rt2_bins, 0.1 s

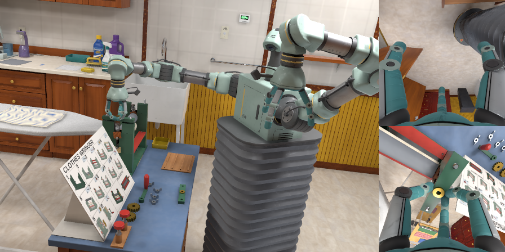R 584 -326 282, -2 -3 -100, 47 88 -4, 19, tips 0 -26 146, 6 12 141, -6 12 141. L 271 408 528, 0 0 -100, 0 -100 0, 142, tips 0 82 147, 71 -41 147, -71 -41 147. Base. Camera 898 1199 840, -38 -86 -35, -92 37 9

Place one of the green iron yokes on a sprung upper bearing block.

0 128 128 127 128 128 128 248 128 128 128 128 128 128 128 128 128 128 128 128 128 128 128 0 128 128 128 128 128 128 128 128 128 128 128 128
